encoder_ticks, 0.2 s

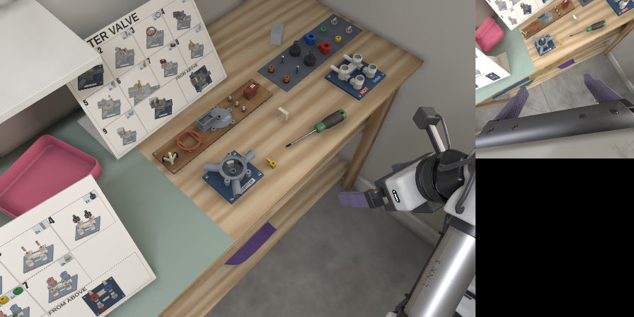R joints -93 93 19 139 57 111 -44, 453 102 343, 55 0 -84, -17 -98 -11, 110. Torso joints 611. Base. Camera 348 488 931, 41 -36 -84, -66 -76 0
994,3106,2260,3625,2696,3308,1544,110,611,0,0,2048

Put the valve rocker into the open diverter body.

994,3105,2261,3625,2697,3308,1545,110,611,21,-38,2060
